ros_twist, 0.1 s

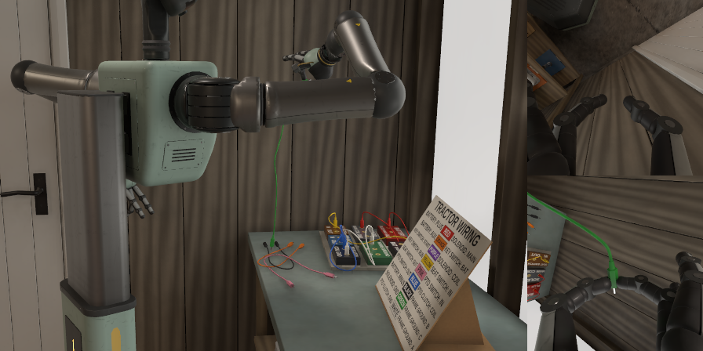R 555 70 559, 19 87 -46, -17 49 85, 5, tips 0 -14 129, 23 85 142, 0 9 131, -23 85 141. L 151 506 130, 3 8 -100, -45 89 6, 21, tips 0 21 145, 23 -103 129, 0 -19 146, -23 -102 129. Base. Camera -540 -1266 606, 57 80 -19, 82 -58 1

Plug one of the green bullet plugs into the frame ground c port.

right_twist: {linear: {x: 0.000, y: 0.000, z: 0.000}, angular: {x: 0.00, y: 0.00, z: 0.00}}
right_gripper: {position: 0.000}
right_thumb: {thumb_x: 0.000, thumb_y: 0.000, thumb_z: 0.000}
right_index: {index_x: 0.000, index_y: 0.000, index_z: 0.000}
right_middle: {middle_x: 0.000, middle_y: 0.000, middle_z: 0.000}
right_ring: {ring_x: 0.000, ring_y: 0.000, ring_z: 0.000}
left_twist: {linear: {x: 0.000, y: 0.000, z: 0.000}, angular: {x: 0.00, y: 0.00, z: 0.00}}
left_gripper: {position: 0.022}
left_thumb: {thumb_x: 0.000, thumb_y: 0.000, thumb_z: 0.000}
left_index: {index_x: 0.000, index_y: 0.000, index_z: 0.000}
left_middle: {middle_x: 0.000, middle_y: 0.000, middle_z: 0.000}
left_ring: {ring_x: 0.000, ring_y: 0.000, ring_z: 0.000}
cmd_vel: {linear: {x: 0.000, y: 0.000}, angular: {z: 0.00}}
